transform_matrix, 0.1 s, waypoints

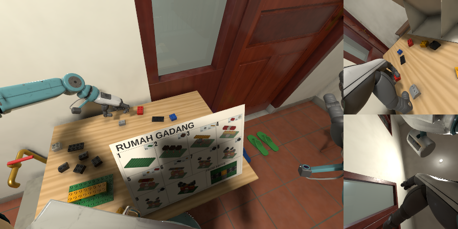R 377 -242 430, 90 21 38, -43 54 72, 96, tips 15 -12 123, 21 106 124, 4 106 125. L 510 332 76, 0 0 -100, -45 89 0, 30, tips 16 -16 108, 16 -79 111, 6 -44 74. Base. Head 10 52. Camera 154 13 585, 61 10 -78, 17 -99 0
right matrix: 0.051 -0.434 0.900 0.377 0.813 0.541 0.215 -0.242 -0.580 0.720 0.380 0.430; gripper: 0.096; thumb: 0.015 -0.012 0.123; index: 0.021 0.106 0.124; middle: 0.004 0.106 0.125
left matrix: -0.892 -0.452 0.002 0.510 -0.452 0.892 0.000 0.332 -0.002 -0.001 -1.000 0.076; gripper: 0.030; thumb: 0.016 -0.016 0.108; index: 0.016 -0.079 0.111; middle: 0.006 -0.044 0.074
base: 0.000 0.000 0.000
head: 0.166 0.899

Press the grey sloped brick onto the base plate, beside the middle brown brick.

right matrix: 0.044 -0.434 0.900 0.377 0.817 0.534 0.217 -0.242 -0.574 0.726 0.378 0.430
left matrix: -0.892 -0.453 0.005 0.510 -0.453 0.892 0.003 0.332 -0.006 0.001 -1.000 0.068; gripper: 0.026; thumb: 0.016 -0.018 0.106; index: 0.016 -0.076 0.107
